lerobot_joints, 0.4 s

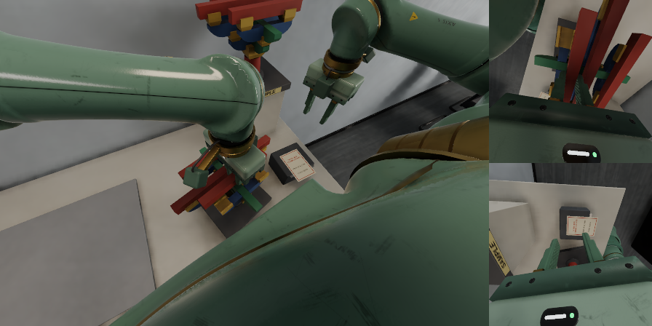R joints 126 97 -110 135 -128 123 77, 295 -400 258, 0 0 -100, -99 -15 0, 44. L joints 112 -11 -96 105 129 -93 60, 267 -118 244, 1 0 -100, 99 14 1, 19. Torso joints 352. Base. Head -34 59. Camera 117 -39 573, 43 -29 -85, -57 -82 0
{"right_j1.pos": 125.6, "right_j2.pos": 97.0, "right_j3.pos": -109.7, "right_j4.pos": 134.6, "right_j5.pos": -128.3, "right_j6.pos": 122.9, "right_j7.pos": 77.4, "right_grip.pos": 40, "left_j1.pos": 111.6, "left_j2.pos": -11.0, "left_j3.pos": -96.4, "left_j4.pos": 104.6, "left_j5.pos": 129.4, "left_j6.pos": -92.8, "left_j7.pos": 59.6, "left_grip.pos": 17, "t1.pos": 352.4, "forward.pos": 0.0, "left.pos": 0.0, "turn_left.pos": 0.0, "pan.pos": -34.4, "tilt.pos": 58.7}

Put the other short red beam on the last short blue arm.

{"right_j1.pos": 125.6, "right_j2.pos": 96.8, "right_j3.pos": -109.8, "right_j4.pos": 134.6, "right_j5.pos": -128.3, "right_j6.pos": 122.9, "right_j7.pos": 77.5, "right_grip.pos": 40, "left_j1.pos": 110.9, "left_j2.pos": -12.7, "left_j3.pos": -96.6, "left_j4.pos": 105.3, "left_j5.pos": 128.9, "left_j6.pos": -91.6, "left_j7.pos": 60.8, "left_grip.pos": 0, "t1.pos": 352.4, "forward.pos": 0.0, "left.pos": 0.0, "turn_left.pos": 0.0, "pan.pos": -34.4, "tilt.pos": 58.7}
